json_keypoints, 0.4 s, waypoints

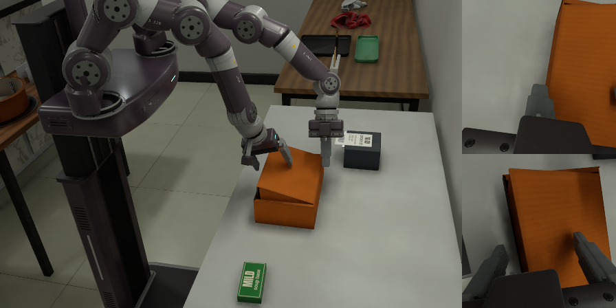R 443 32 913, 27 34 -90, 96 -2 28, 93. L 595 49 914, 5 -46 -88, -100 2 -7, 0. Base. Camera 661 -1075 1666, -25 81 -53, 97 25 -8
{"right": {"points": [410.2, -9.4, 1021.3, 388.6, 33.0, 897.6, 496.7, 30.4, 929.1]}, "left": {"points": [589.0, 104.5, 1020.5, 585.3, 49.1, 913.7, 605.2, 48.7, 915.1]}, "base": [0.0, 0.0, 0.000]}

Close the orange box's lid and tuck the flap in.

{"right": {"points": [408.3, -8.1, 994.3, 387.2, 33.5, 870.0, 496.3, 31.1, 902.9]}, "left": {"points": [555.6, 167.6, 1061.4, 573.5, 111.8, 955.2, 606.4, 111.0, 967.0]}, "base": [0.0, 0.1, 0.000]}
